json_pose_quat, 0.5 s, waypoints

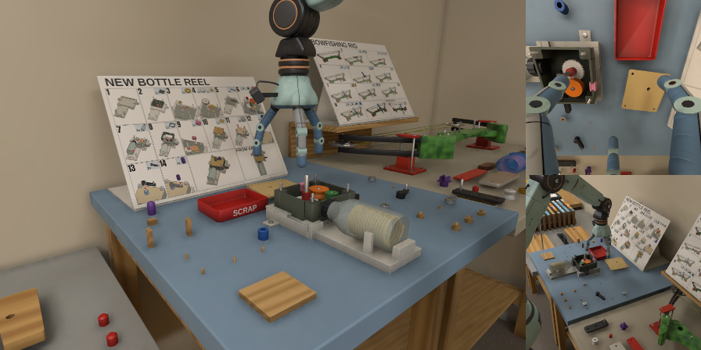R 473 162 110, 0 0 -100, 87 -49 0, 136, tips 0 -76 147, 66 38 147, -66 38 147. Base. Camera -22 610 243, 77 -58 -26, -60 -80 -1
{"arm": {"position": [0.473, 0.162, 0.110], "rotation": [0.002, -0.863, -0.505, -0.001], "gripper": 0.136, "thumb": [0.000, -0.076, 0.147], "index": [0.066, 0.038, 0.147], "middle": [-0.066, 0.038, 0.147]}, "base": [0.000, 0.000, 0.000]}

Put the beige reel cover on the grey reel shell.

{"arm": {"position": [0.508, 0.154, 0.102], "rotation": [-0.001, -0.554, -0.832, -0.005], "gripper": 0.138, "thumb": [0.000, -0.077, 0.146], "index": [0.067, 0.038, 0.147]}}
